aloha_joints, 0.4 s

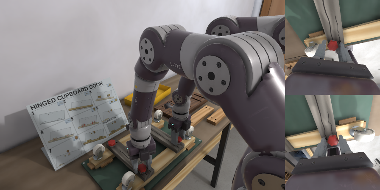R joints -11 43 38 80 0 18 -167, 444 -114 68, 0 0 -100, -4 -100 0, 41. L joints -12 47 32 84 0 18 166, 448 108 71, 0 0 -100, -43 -90 0, 41. Torso joints 843. Base. Camera 84 435 636, 64 -60 -47, -70 -72 -3
[-0.205, 0.815, 0.551, 1.463, 0.005, 0.310, 2.896, 0.44, -0.191, 0.756, 0.668, 1.401, 0.002, 0.311, -2.910, 0.44, 0.843, 0.000, 0.000, 0.000]

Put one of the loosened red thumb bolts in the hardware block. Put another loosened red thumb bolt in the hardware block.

[-0.204, 0.815, 0.555, 1.458, 0.003, 0.316, 2.152, 0.44, -0.192, 0.757, 0.666, 1.399, -0.002, 0.316, -2.162, 0.44, 0.843, 0.000, 0.000, 0.000]
